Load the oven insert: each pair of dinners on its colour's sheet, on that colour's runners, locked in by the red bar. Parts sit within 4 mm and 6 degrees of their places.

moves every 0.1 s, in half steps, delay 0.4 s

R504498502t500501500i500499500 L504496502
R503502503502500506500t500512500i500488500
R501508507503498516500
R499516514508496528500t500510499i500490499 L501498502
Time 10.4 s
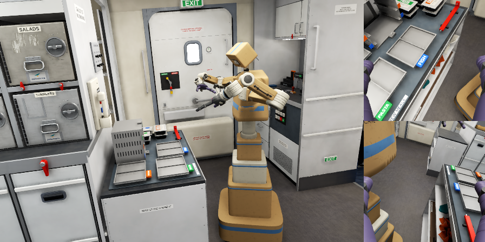C517 R544599756517518403405479479126t500426646i500574647e587598841 L534595610442554561575507566126t500575646i500426647e624582577

R496526520511496541500t500501501i500496501
R495534525514492551500t500514502i500476502
R495540531518490558500t500500499i500498500
R493540535519486560500t500499498
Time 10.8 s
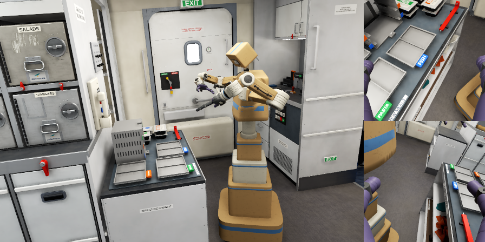C517 R544600757517521404407472478109t500437646i500562647e587597842 L534595610442554561575507566126t500575646i500426647e624582577

R493542538521484558500t500501500i500498499
R494540542522482557500t500500499i500505499
R494540545524478559500t500499500
R495538546524476556500
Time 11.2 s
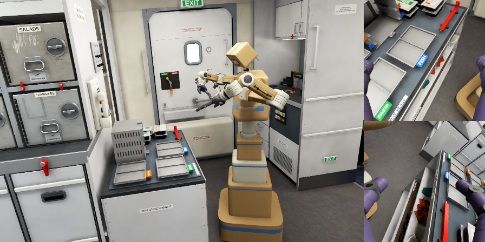C517 R542609762511537408424443468092t500443647i500551648e588592844 L533595610442554561575507566126t500575646i500426647e624582577

R495538549526474554500t500499500
R496538551527472553500
R496536554527470550500
R496536556529466549500e512468505
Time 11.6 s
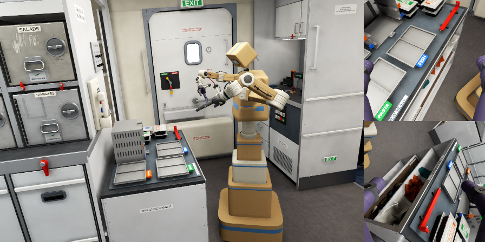C517 R540618771505554416458425449099t500441646i500557647e590586846 L533595610442554561575507566126t500575646i500426647e624582577

R498534559529464546500e515468508
R499532561529462543500e514474507
R499534564531460542500
R501532565532458541500
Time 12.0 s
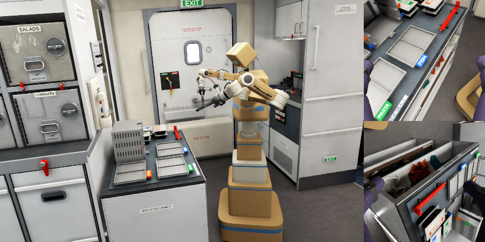C517 R538627782498570428499428430101t500441646i500558647e593582847 L533595610442554561575507566126t500575646i500426647e624582577

R502530567532456538500e516480507
R505528567533454535500e517478504
R506526569532454531500
R508526567531456527500
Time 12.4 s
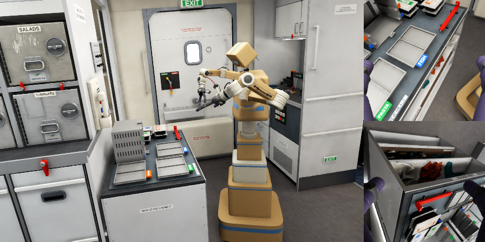C517 R538635795492582443539450423101t500441646i500558647e596576848 L533595610442554561575507566126t500575646i500426647e624582577

R506522563531458524500
R507518552526464518500
R507512539519472513500
R505506522511484507500
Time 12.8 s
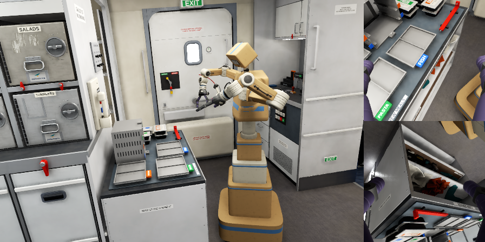C517 R538641810487591460572481434101t500441646i500558647e600573850 L534595610442554561575507566126t500575646i500426647e624582577

hold
hold
hold
R503498500
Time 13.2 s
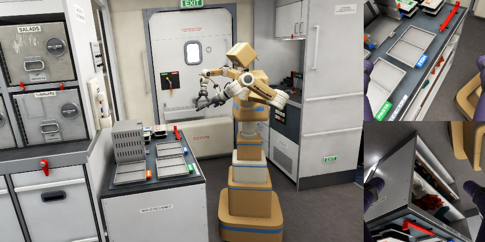C517 R539645820485594471587499451101t500441646i500558647e602573851 L534595610442554561575507566126t500575646i500426647e624582577

hold
R504496502
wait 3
R503498500
L501498502498502501500
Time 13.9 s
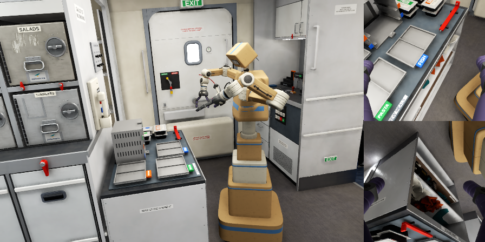C517 R540645821485595472588500452101t500441646i500558647e603573851 L533595610442554561575507566126t500575646i500426647e624582577

L493504504494508505500
L482510507489514512500
L472518511483520517500e470506489
L465524514477526522500e456512488
L459532519471534528500e446514486
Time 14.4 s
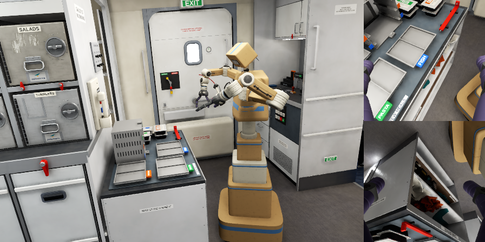C517 R540645821485595472588500452101t500441646i500558647e603573851 L533595610442555561576508565126t500575646i500426647e623582577

L453538525465540533500e439510487
Re499500498 L448544531459546535500e430506489
L445548537454552539500e424502491
L443556541450558543500e417504495
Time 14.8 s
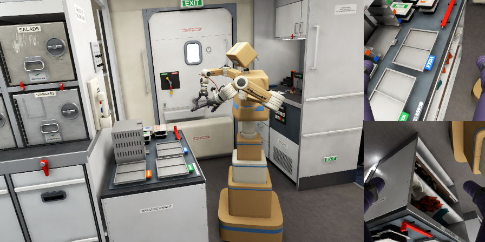C517 R540645821485595472588500452101t500441646i500558647e603573851 L527600613445555563583527549126t500575646i500426647e617583575

L443552544445564547500e413496503
L448558544444566545500e413492506
L451558544441570545500e411488513
L453556540437574546500
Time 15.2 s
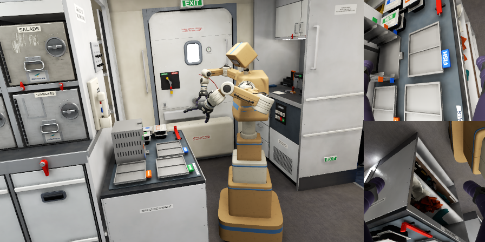C517 R540645821485595472588500452101t500441646i500558647e603573851 L515610620453560564581558506126t500575646i500426647e603585573

L456556535437574543500
L462552530440576541500e424478528
L469546522442574537500e432472529
L471538512445568534500e441472529
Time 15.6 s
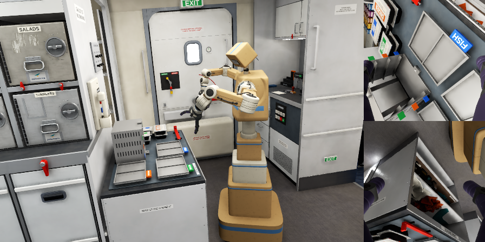C517 R540645821485595472588500452101t500441646i500558647e603573851 L504623629462571559547570446126t500575646i500426647e585584574

L474532506447564530500e447474530
L479526503453558525500e452478530
L482518500460548518500e461480525
L485512497468538514500e468478524
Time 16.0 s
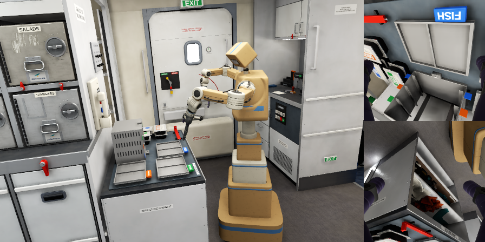C517 R540645821485595472588500452101t500441646i500558647e603572851 L496634634468583545490544411126t500575646i500426647e570579580

L489506496477528510500e476482521
L495502497484518506500
L500500500493508504500
L503498500
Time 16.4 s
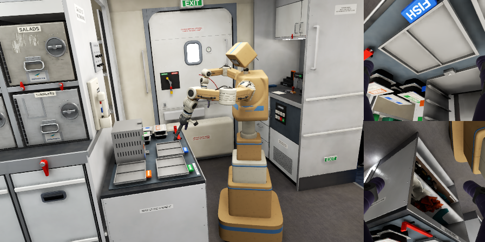C517 R540645821485595472588500452101t500441646i500558647e603572851 L491640634468590530450510414126t500575646i500426647e560574585

hold
hold
hold
hold
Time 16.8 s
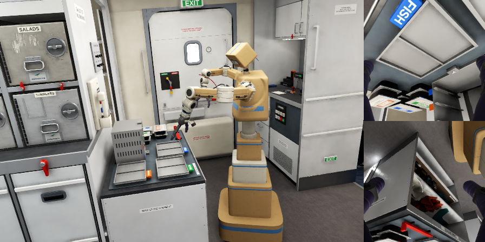C517 R540645821485595472588500452101t500441646i500558647e603573851 L489642633467591524440500420126t500575646i500426647e558572588

hold
L504494499
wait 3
L503498500 B501500501
B505501509
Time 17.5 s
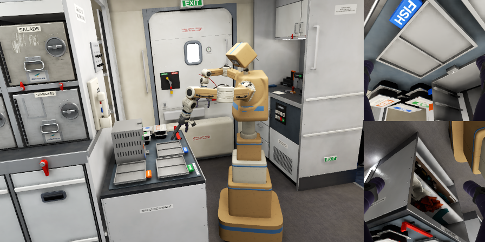C517 R540645821485595472588500452101t500441646i500558647e603573851 L489641633467591524440500420126t500575646i500426647e558572587

B511502521
B519504535
B526506547
B532507557
B537508567
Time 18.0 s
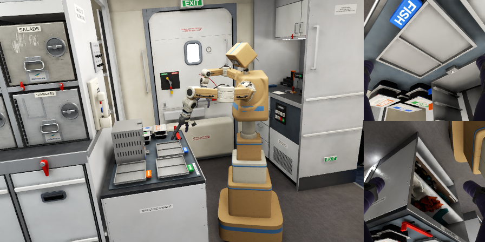C517 R538645820485595472588500452101t500441646i500558647e601573851 L490641632467591524441500419126t500575646i500426647e558572587

B540509573
B541510576
B542511578
B542511578
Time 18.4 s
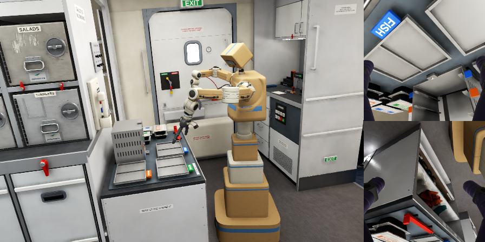C517 R515645809489595470593500464101t500441646i500558647e573573847 L491641616464591520452500412126t500575646i500426647e564572580

B540510573
B537508566
B532507557
B526506548
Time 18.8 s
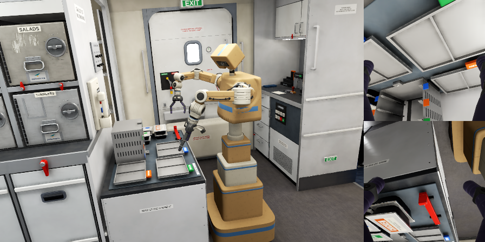C517 R479645782496595468599500485101t500441646i500558647e528573832 L498641589461591511472500404126t500575646i500426647e578572570

B519504536
B511502521
hold
hold
